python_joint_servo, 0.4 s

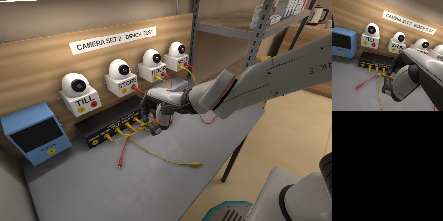R joints -23 -13 139 98 -18 -53, 558 173 969, 31 27 -91, 93 -29 23, 0, tips 24 53 154, 26 78 156, 9 64 88, -15 62 79, -32 59 72. Torso joints 438. Base. Camera 240 401 1344, 55 -55 -63, -71 -71 0
arm.servo_j([-0.393, -0.221, 2.430, 1.713, -0.310, -0.919])
arm.gripper.move(0.000)
arm.move_thumb(0.024, 0.053, 0.154)
arm.move_index(0.026, 0.078, 0.156)
arm.move_middle(0.009, 0.064, 0.088)
arm.move_ring(-0.015, 0.062, 0.079)
arm.move_little(-0.032, 0.059, 0.072)
torso.move(0.438)
base.move(0.000, 0.000, 0.000)

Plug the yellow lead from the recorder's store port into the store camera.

arm.servo_j([-0.491, -0.156, 2.331, 1.956, -0.662, -0.698])
arm.move_thumb(0.029, 0.077, 0.139)
arm.move_index(0.031, 0.056, 0.141)
arm.move_little(-0.030, 0.060, 0.071)
